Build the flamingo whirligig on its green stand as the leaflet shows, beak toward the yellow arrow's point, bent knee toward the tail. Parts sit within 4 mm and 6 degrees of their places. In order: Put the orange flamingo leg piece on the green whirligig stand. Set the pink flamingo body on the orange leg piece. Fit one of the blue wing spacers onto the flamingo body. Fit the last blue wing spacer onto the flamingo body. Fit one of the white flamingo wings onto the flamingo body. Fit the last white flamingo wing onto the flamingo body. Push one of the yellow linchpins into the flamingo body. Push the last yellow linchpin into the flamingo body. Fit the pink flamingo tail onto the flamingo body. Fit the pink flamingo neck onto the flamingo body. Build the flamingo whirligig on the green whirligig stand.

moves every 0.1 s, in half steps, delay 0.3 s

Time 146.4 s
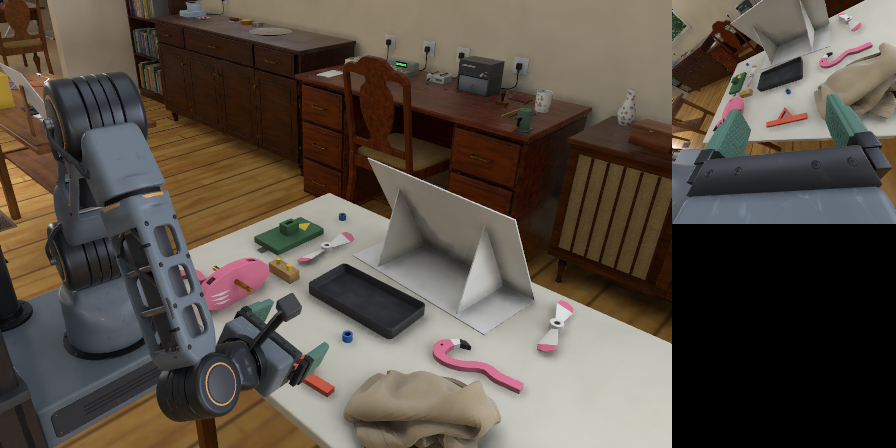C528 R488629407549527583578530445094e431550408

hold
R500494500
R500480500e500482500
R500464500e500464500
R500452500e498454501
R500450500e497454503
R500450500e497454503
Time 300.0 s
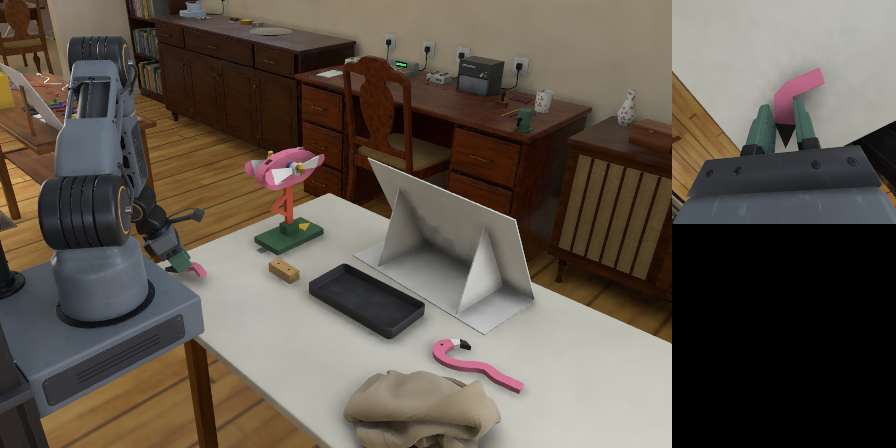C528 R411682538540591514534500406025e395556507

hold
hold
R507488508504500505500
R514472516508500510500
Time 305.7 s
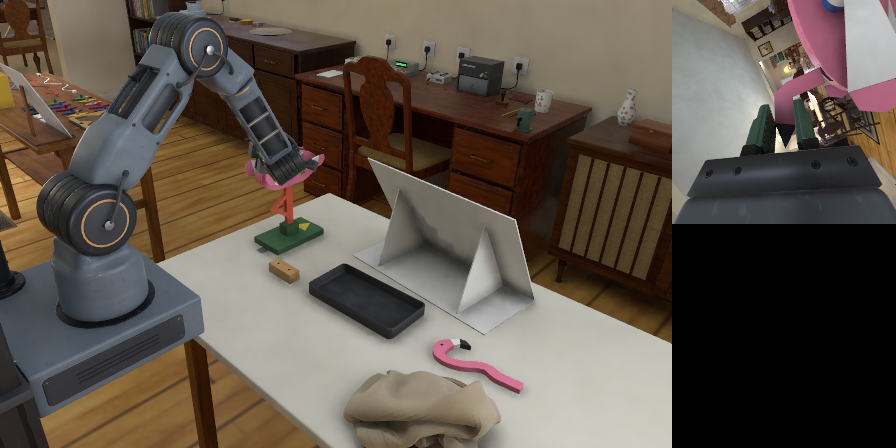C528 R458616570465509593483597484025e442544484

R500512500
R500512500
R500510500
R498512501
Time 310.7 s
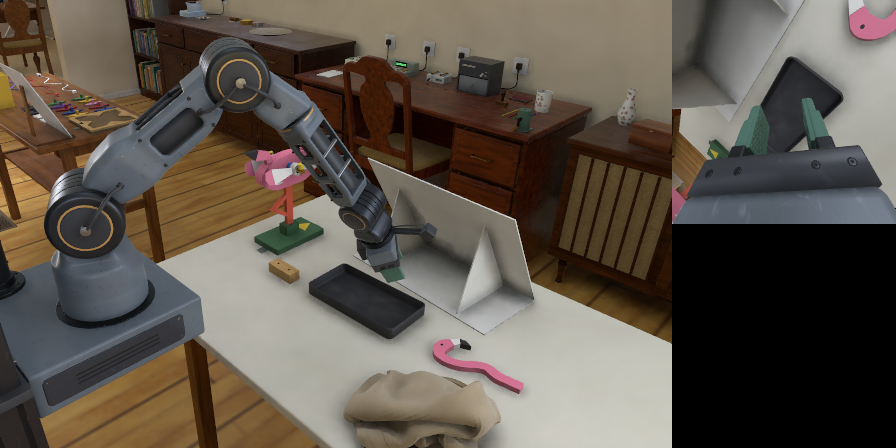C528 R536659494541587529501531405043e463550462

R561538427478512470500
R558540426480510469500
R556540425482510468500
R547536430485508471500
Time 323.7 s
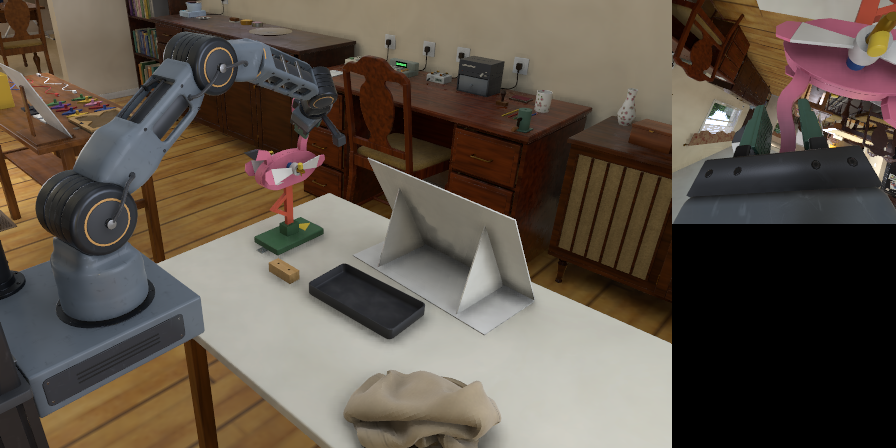C528 R485613591482569571438548438035e444552492

R475492456488468479500
R472494463490468478500
R468494471492468477500
R467492478492468477500
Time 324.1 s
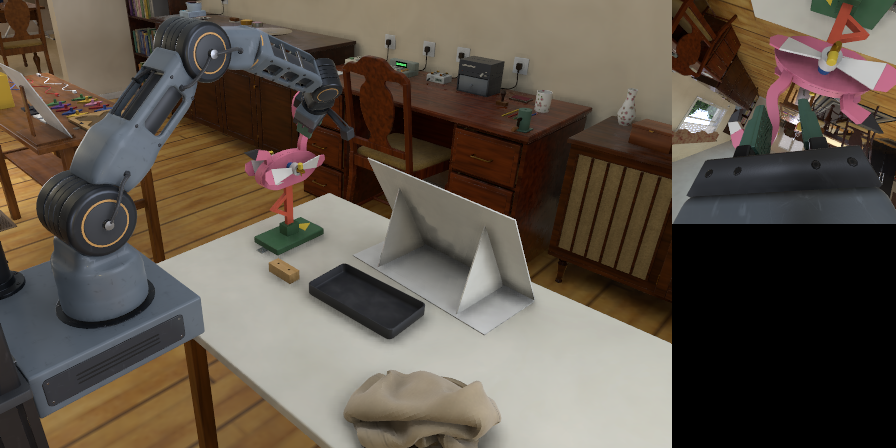C528 R485609578481574565451550428035e443545485

R468492488494468477500
R467492497496468476500
R467492502496470478500
R466492506498470477500
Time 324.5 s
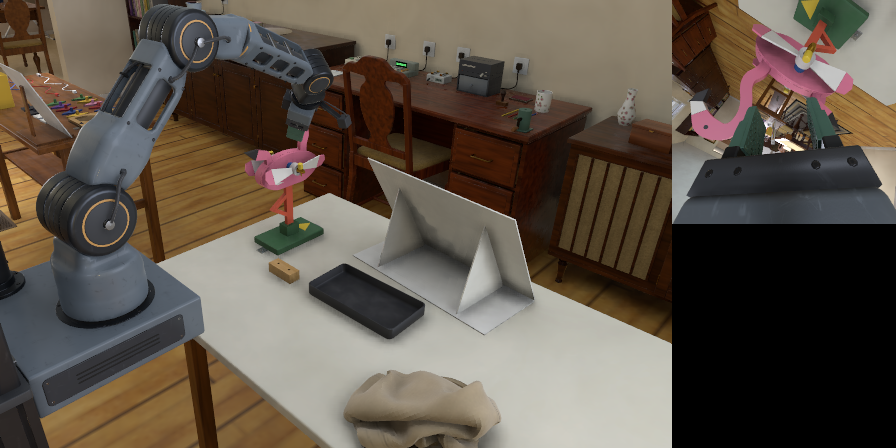C528 R479607572480581555478551417057e438540482

R467492508498468477500
R467494508498468477500
R471496508498470477500
R471496508498470477500
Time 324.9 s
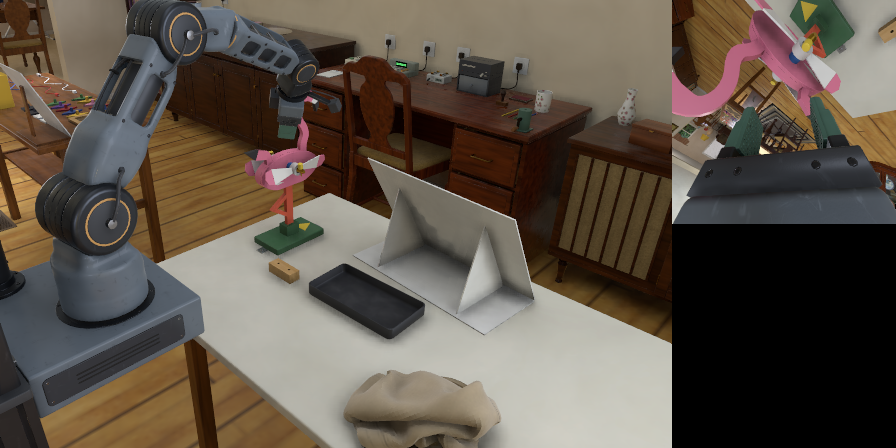C528 R472605572482585549506550414060e434538482

R475496507500472481500
R481498507499478485500
R489498504498486490500
R492500503500492494500
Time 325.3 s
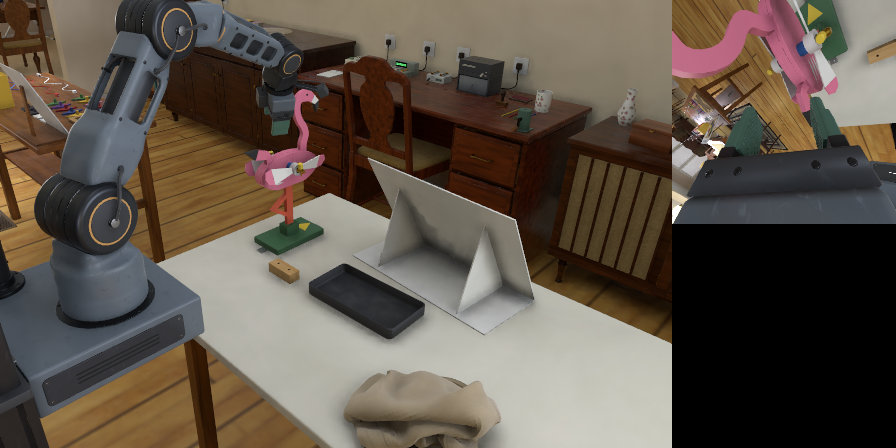C528 R466604574487589544533546417060e430537482

hold
R500500500
hold
hold
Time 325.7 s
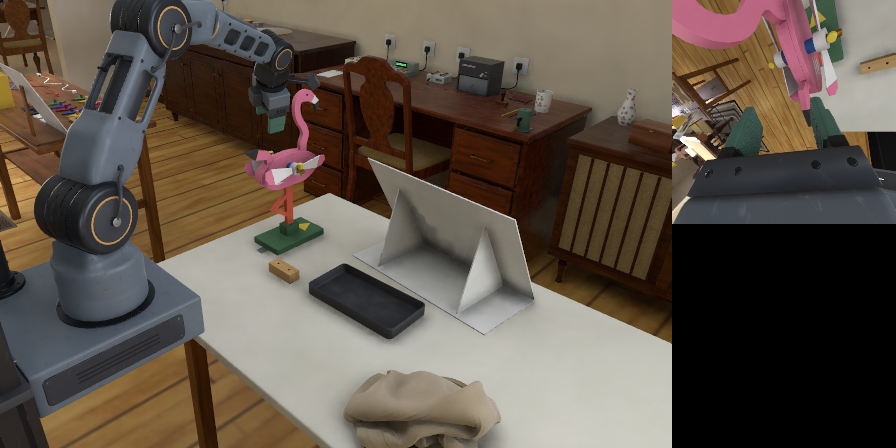C528 R462604575489590542546542422060e428536483

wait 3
R495498498504500501468
R488496496513502500500
R480492490522504501500
R472488489528504501500
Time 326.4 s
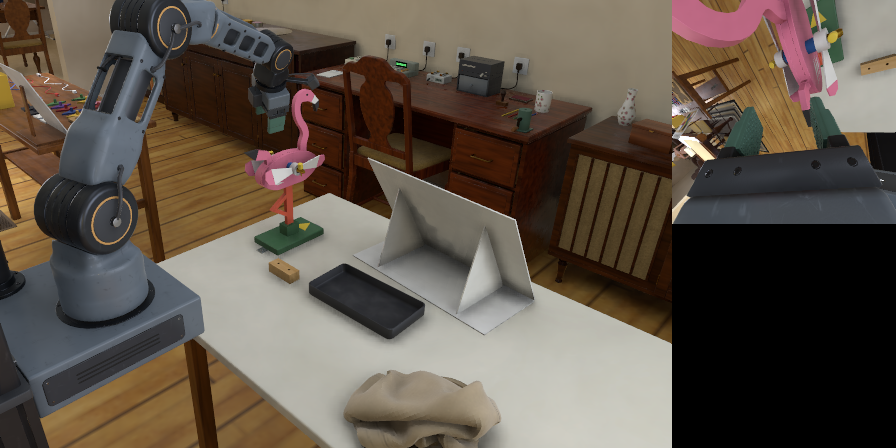C528 R462604575489590542546542422060e428536483

R467486486532506501500
R465484485532508501500
R465484485530508500500
R467484486527508499500
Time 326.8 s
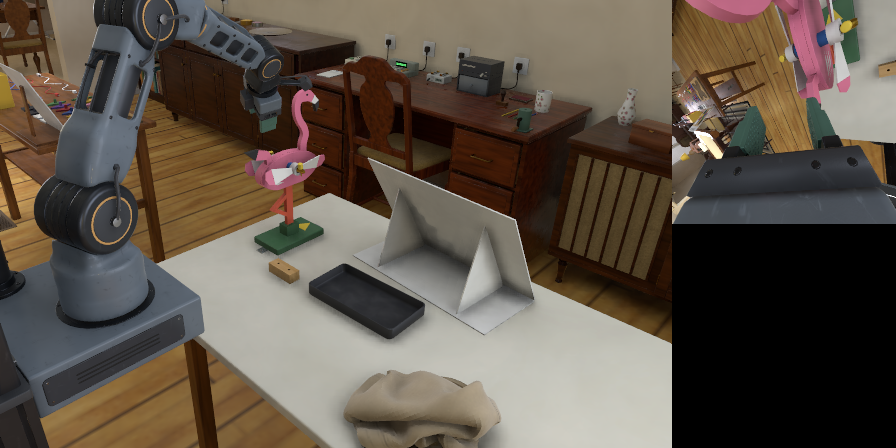C528 R458602573490582557545555429048e425532477

R468484488523508498500
R470482487520510497500
R472480489518510498500
R472478489518508498500
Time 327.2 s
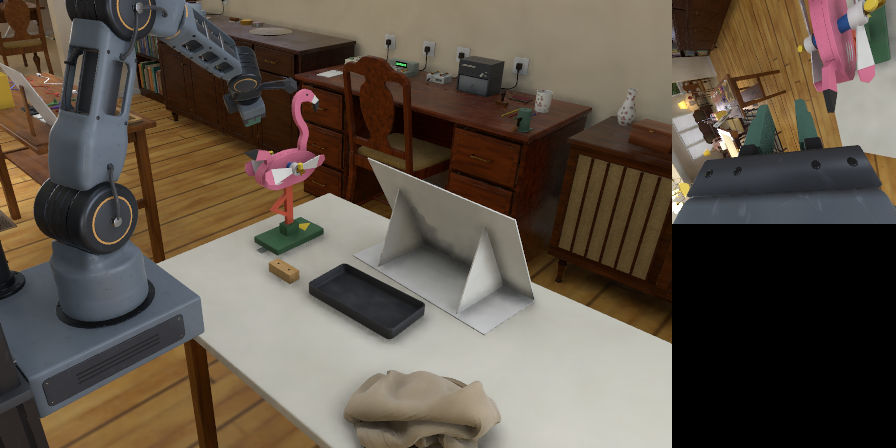C528 R451599570495568573541568440028e419527468

R473478491516508498500
R473478491514508497500
R475478490512508498500
R477480489510506498500
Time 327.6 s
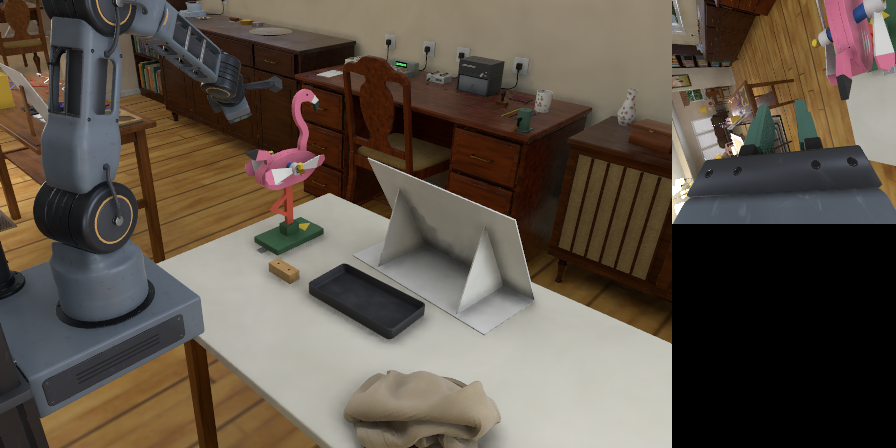C528 R445595568501557582539575447028e414524461

R482482492508506499500
R488488496
R495494498503502501500
hold
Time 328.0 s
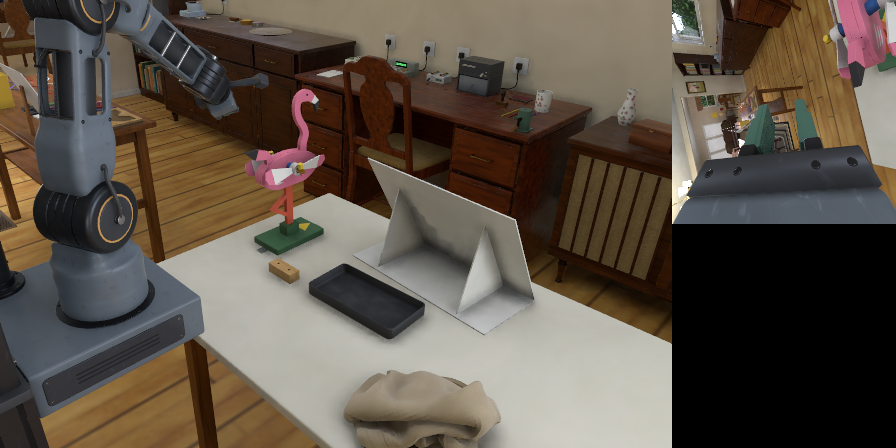C528 R440590566507550586537579451028e410522455

hold
hold
B504500497
B514500488
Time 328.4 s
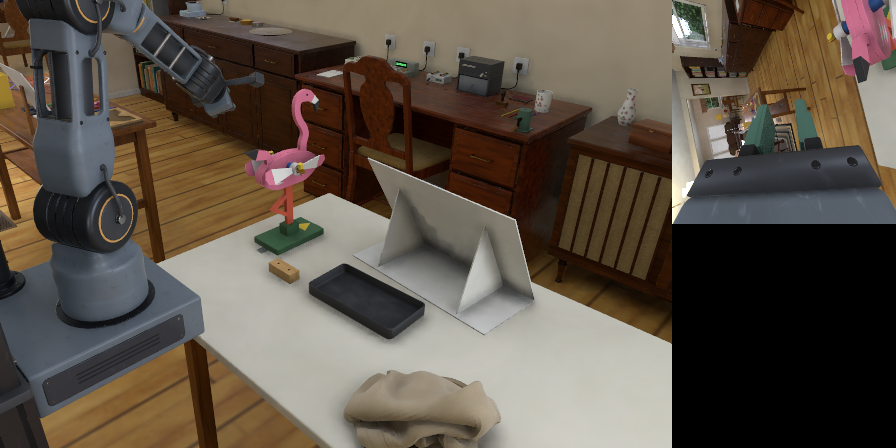C528 R438589565508549587536580452028e409522453

B529499477
B543499470
B553499466
R503502501 B559499460
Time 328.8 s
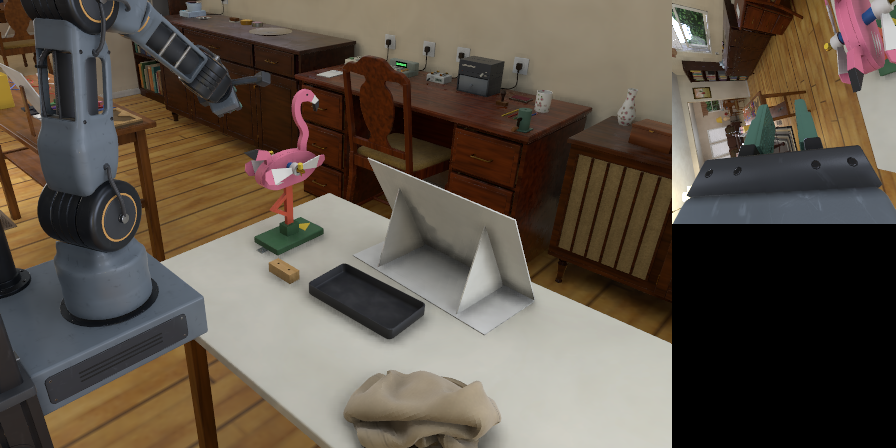C528 R445589566511549587534580451028e411522454

B560499455
B556499457
R499498498 B548499463
B536500472
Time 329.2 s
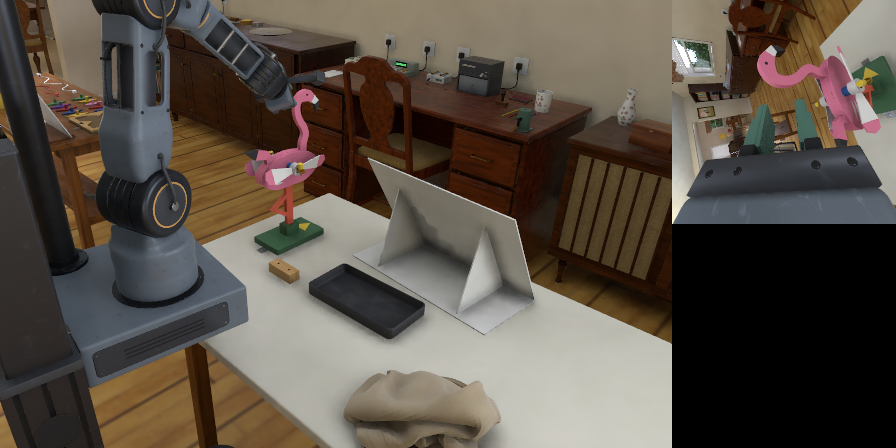C528 R479589574521549585528580447028e430522466

B521501485
R493498498
hold
hold
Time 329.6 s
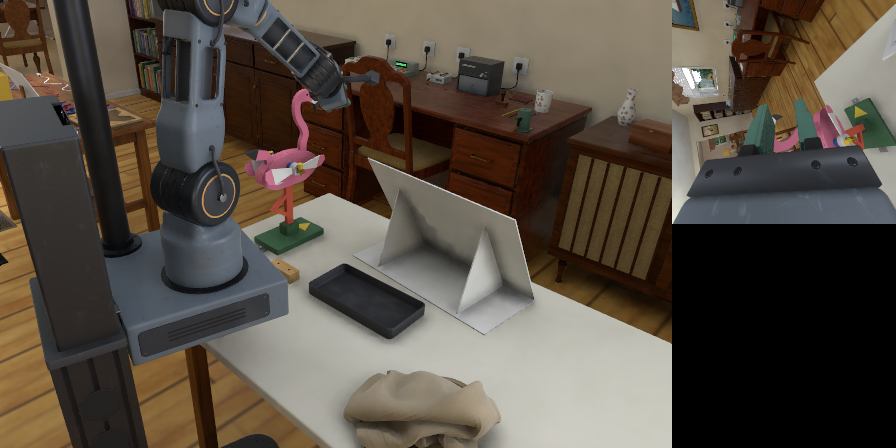C528 R507589577529549582522580444028e449522475

hold
R492496507498504501500 B500500500
R478490515496510499500
R464484524491516499500
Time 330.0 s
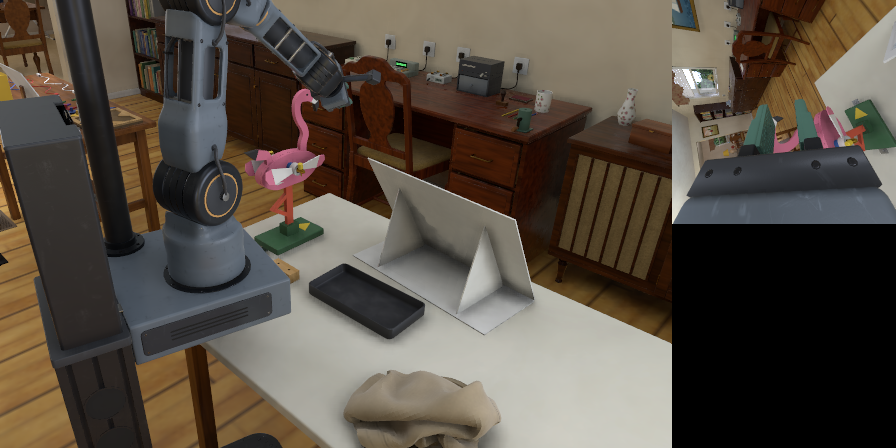C528 R507589577529549582523580444028e450522476

R456482526485520501500
R453482528482524502500
R450486527480526503500
R448488525478528504500
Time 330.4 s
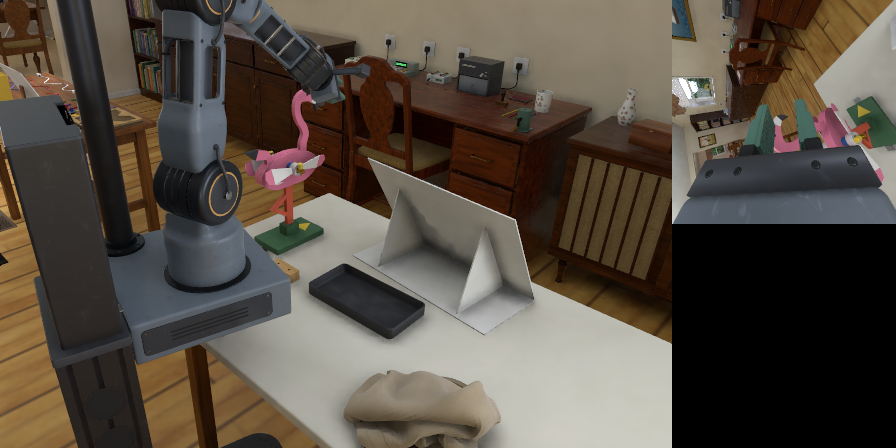C528 R502587581536553577518577439028e449522476

R447490524476528504500
R444494522474528505500
R442500523472526506500
R442506521470526506500
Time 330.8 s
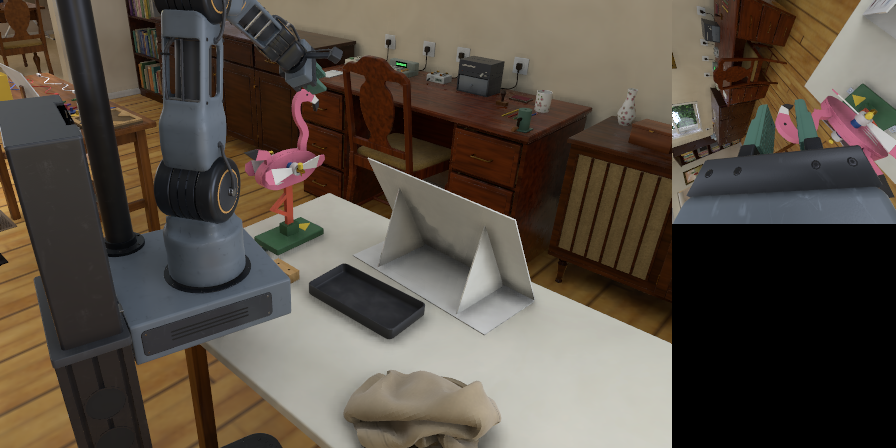C528 R491584586548564560502568426028e447522479

R442512521470526506500
R444522520470526506500
R448532521470526506500
R454544521470526506500
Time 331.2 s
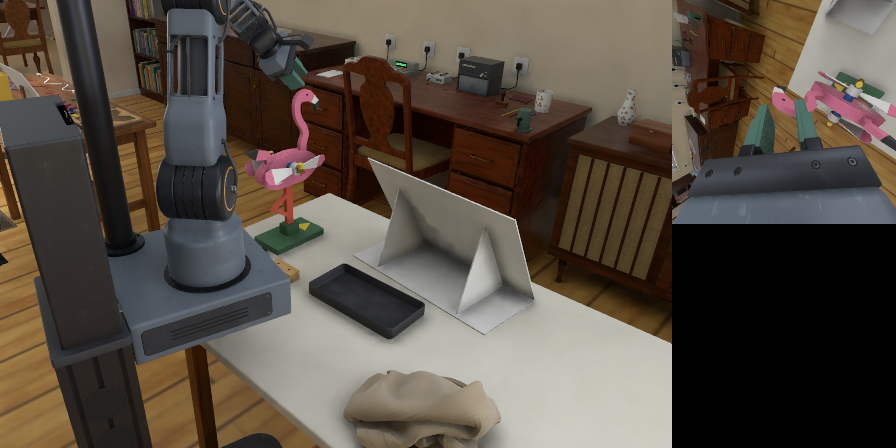C528 R479584591554576536484551415028e446524489

R460554519470526506500
R468566516472526506500
R473574514472528506500
R481580507472528506500
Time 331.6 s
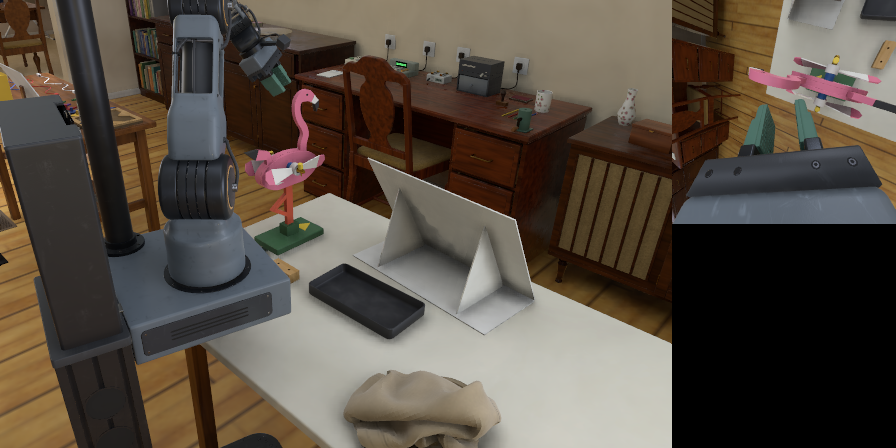C528 R468592595554584508466531411028e443532506

R490582502472528506500
R497584492473528508500
R502582487476528509500
R505570483479524507500
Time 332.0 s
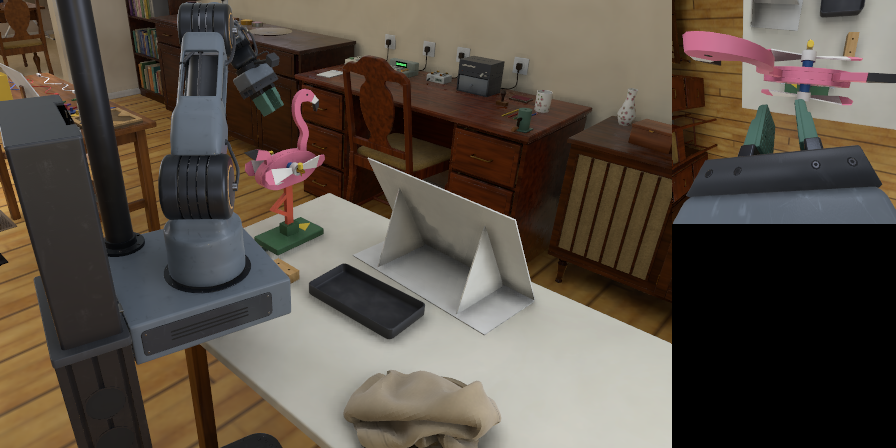C528 R463607598549585481447511416028e442545523

R505552483483520506500
R504532488489514504500
R504518492494506502500
hold
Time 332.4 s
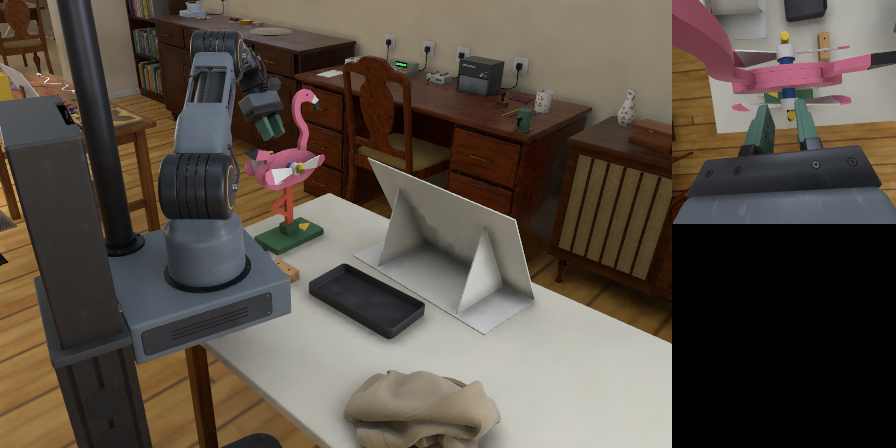C528 R463623595538582458432494427028e444558534

hold
hold
hold
hold
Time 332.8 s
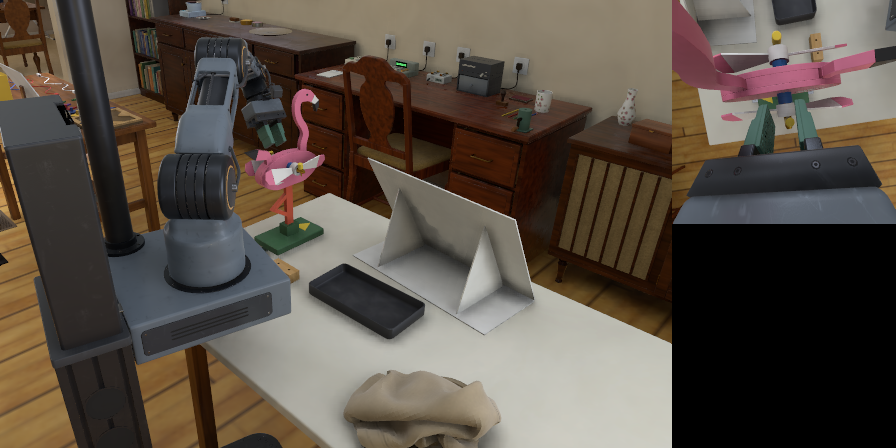C528 R463626594535581453429490430028e445562536

R497512499
R495522498
R497522497
R500514500501500502500
R503506501
R503502503
hold
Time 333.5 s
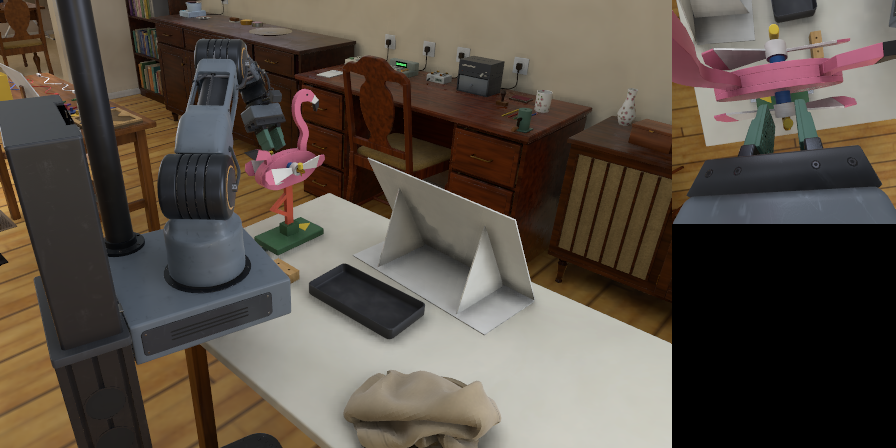C528 R463630593535581453429490430028e445563536

hold
hold
hold
hold
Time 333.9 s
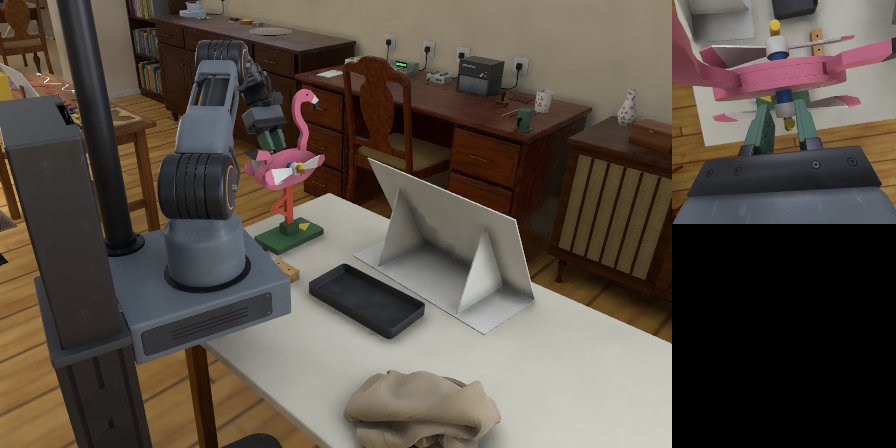C528 R463631594534581453429490430028e445564537

hold
hold
R503498501
R503498503499500498500
R503498503
R503500501
R503500501
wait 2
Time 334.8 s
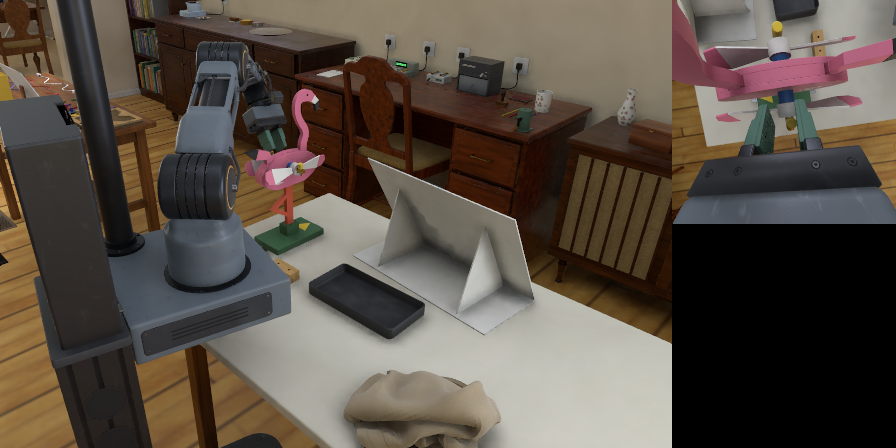C528 R464630594535581453429490430028e445564537

hold
hold
hold
R503500501
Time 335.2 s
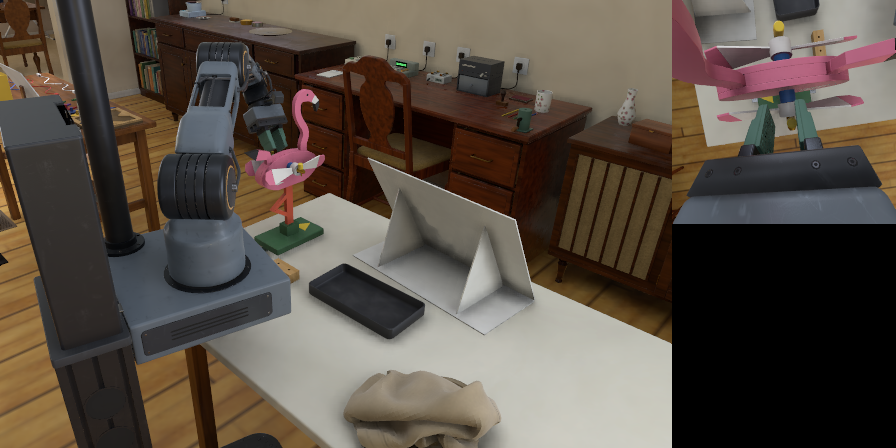C528 R464630594535581453429490430028e445565537

hold
hold
hold
R494486496
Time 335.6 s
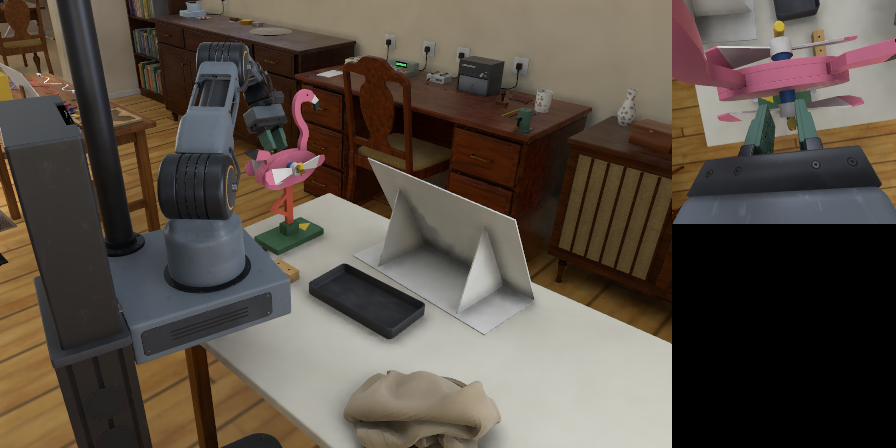C528 R464630595535581453429490430028e445565537

R487470494
R478450499502496495500
R473438508503490490500
R469440513502488487500
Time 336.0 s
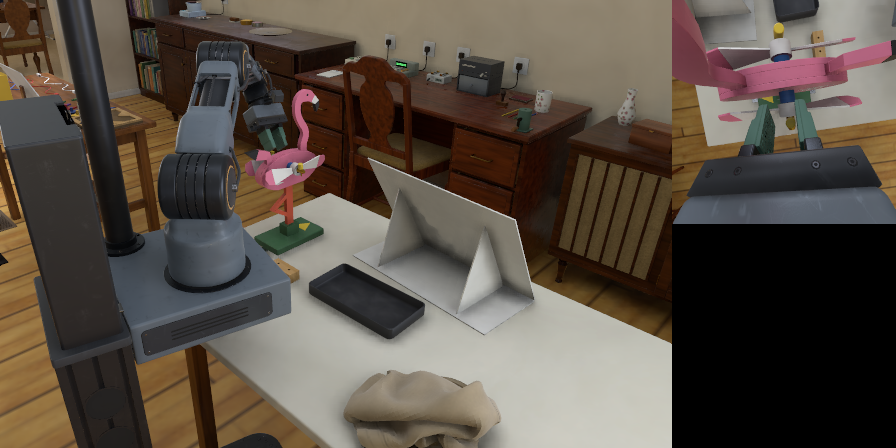C528 R464629594535581453429490430028e445564537

R469450513502488487532
R478468510500492489500
R488482507500494494500
R496494501
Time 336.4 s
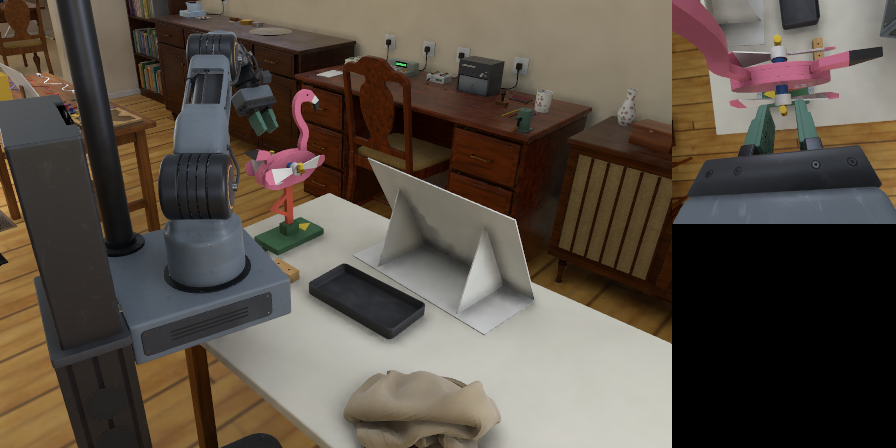C528 R458617596544579457433496425028e441560535

hold
hold
hold
hold
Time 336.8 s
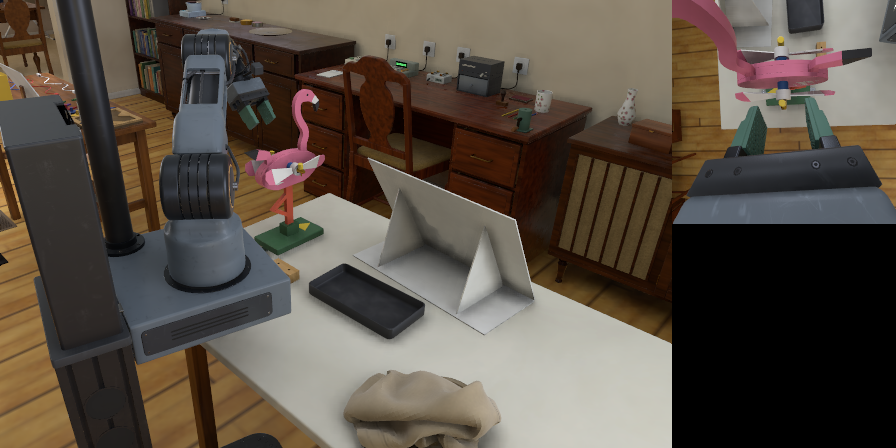C528 R455613597548577459436499423054e438560535

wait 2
R505496502502494499468
R508492505503488497500
R513484508502478495500
R519480512502470493500
R525474516505466492500
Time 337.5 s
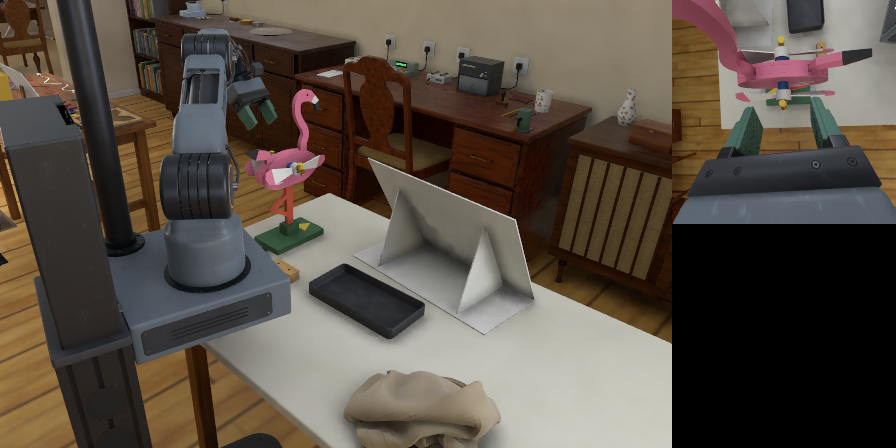C528 R456613597549577460437499422060e438560534

R529470521507464491500
R532466523507462491500
R533464526507462491500
R536462528510464492500
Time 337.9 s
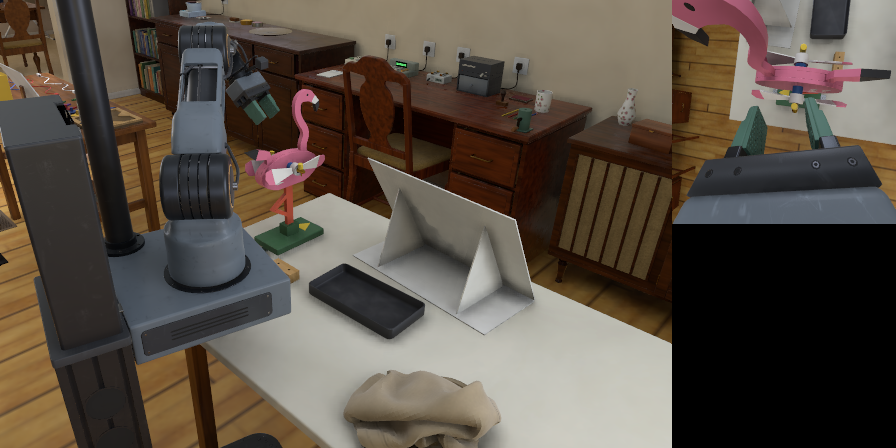C528 R460609600559575472453504412044e438555531

R537460527512464491500
R542458527512462491500
R542458527512464491500
R543458525511464490500
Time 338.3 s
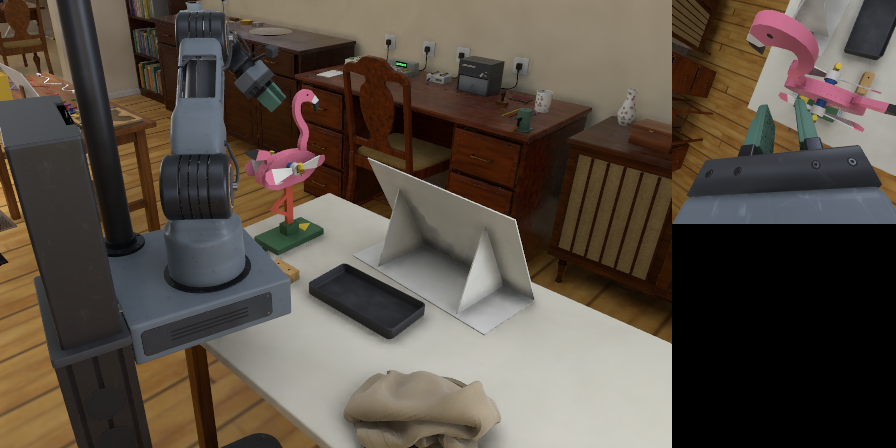C528 R467602605569572493479511403028e439548526

R542458523511464490500
R546458522509464490500
R545460520509464490500
R547464517509462488500
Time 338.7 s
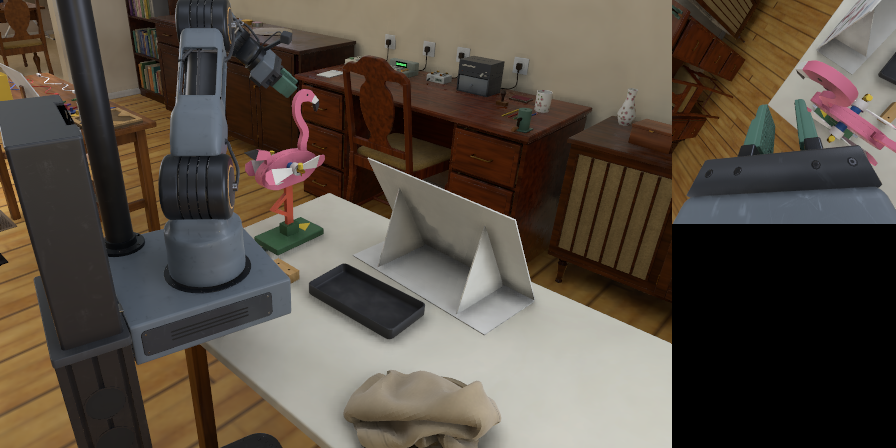C528 R475593611572567518506520402028e442541519

R547468513508464487500
R550474508505464485500
R548480504503464486500
R546486498502464487500
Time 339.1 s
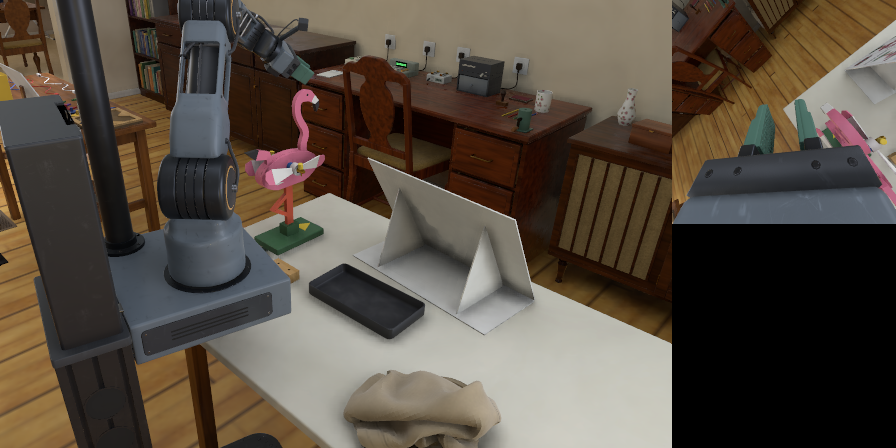C528 R485585615569559541533525409028e446535512

R543492495500464487500
R539500490497462486500
R538506486495462487500
R532512482495464487500
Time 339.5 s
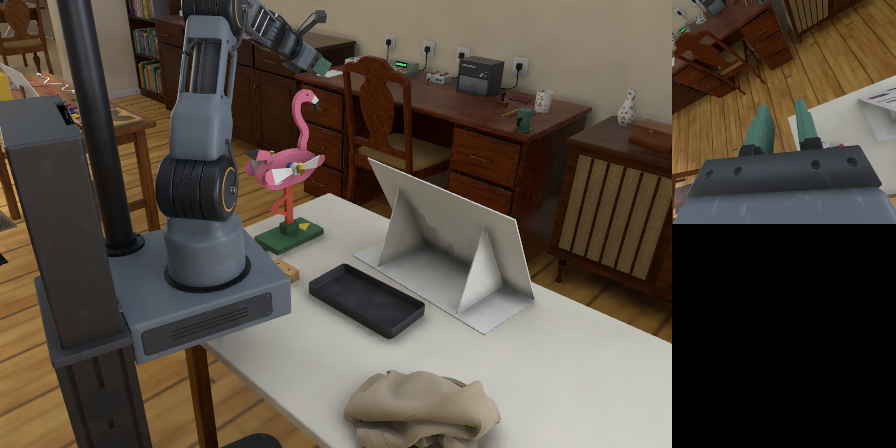C528 R495580616562551560558522421028e450532506

R527518480494464489500
R521526475492464490500
R518528472491464493500
R510534469491462493500
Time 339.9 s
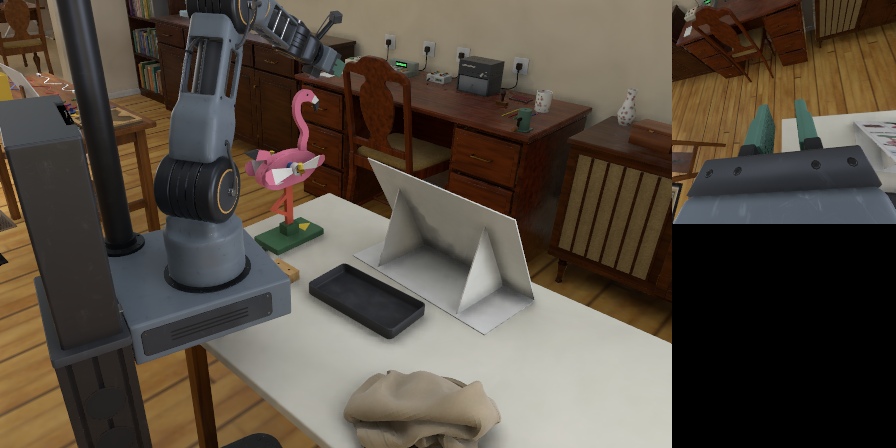C528 R503581613549547573578513439028e454529500

R503536467490462495500
R496538465490462495500
R491540465490464495500
R486540462490464497500
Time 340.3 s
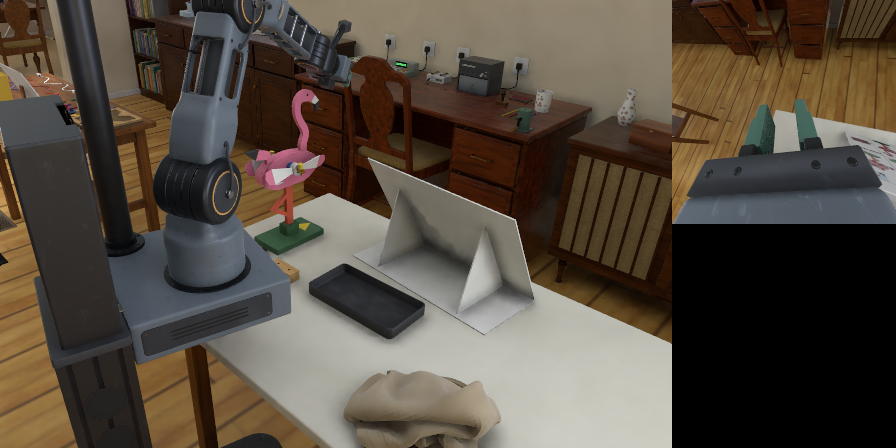C528 R506587607531549581592504462028e458528497

R482542462489462500500
R477542461489462500500
R476544462489462500500
R469544462490462502500
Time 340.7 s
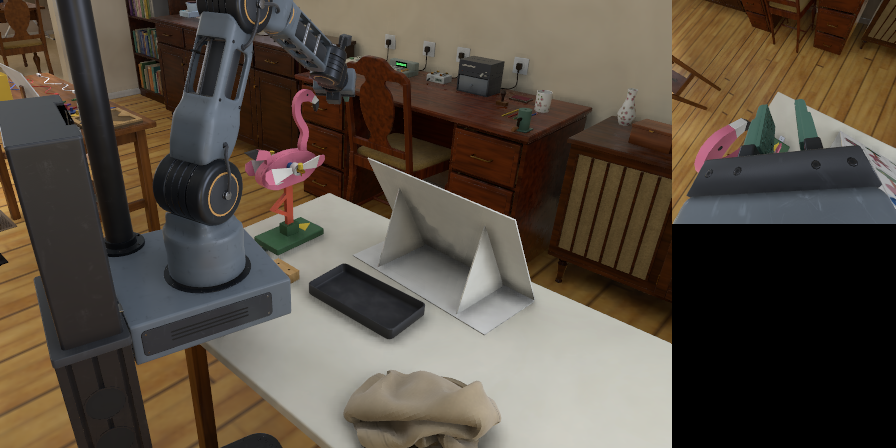C528 R505595600511554583599499488028e461528495

R467544461488462502500
R463546462489462504500
R461546463491462503500
R460544466491462503500
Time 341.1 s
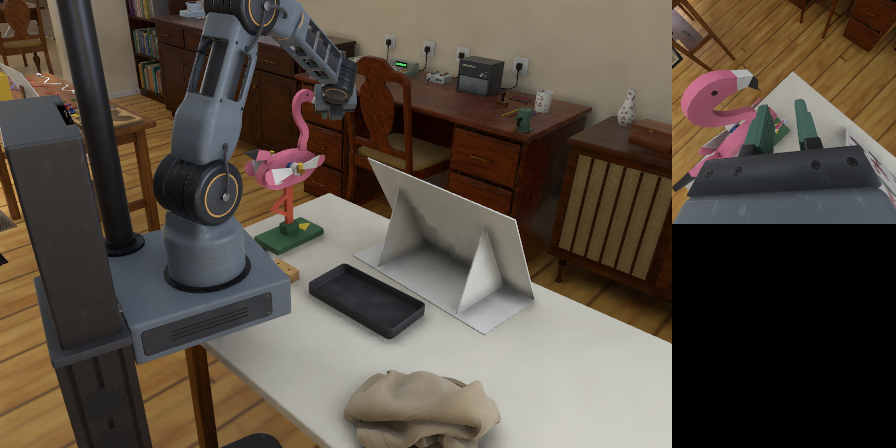C528 R499604592489561579599499515028e463529494

R458544466491462503500
R455546470491462503500
R454548472491462503500
R460542476492466503500
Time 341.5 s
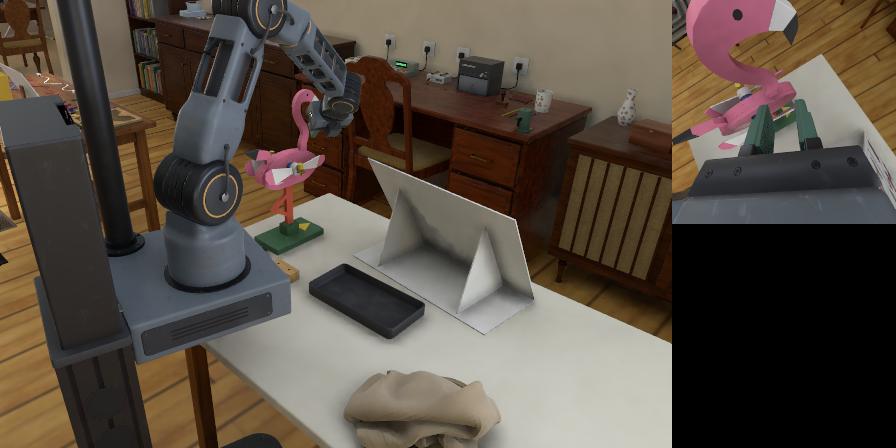C528 R491614584467566568591503542028e466531496

R467534480494474502500
R478520487496482501500
R487510494496490501500
hold
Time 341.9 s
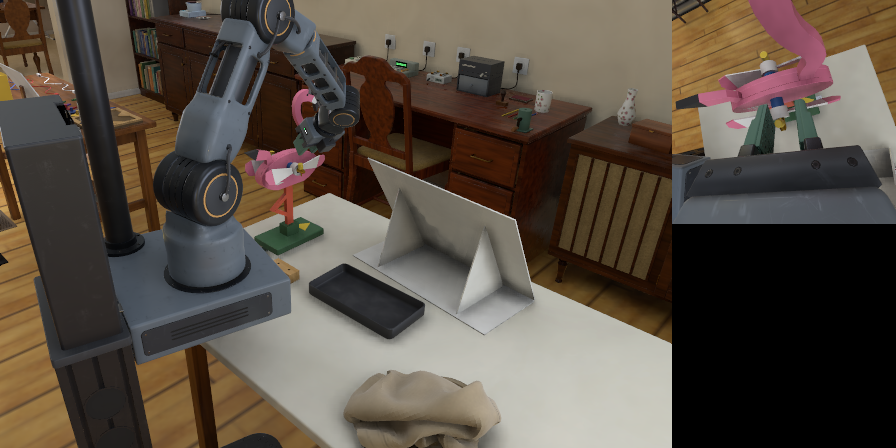C528 R482623579450568553577507563028e469534501

hold
R500500500
hold
hold
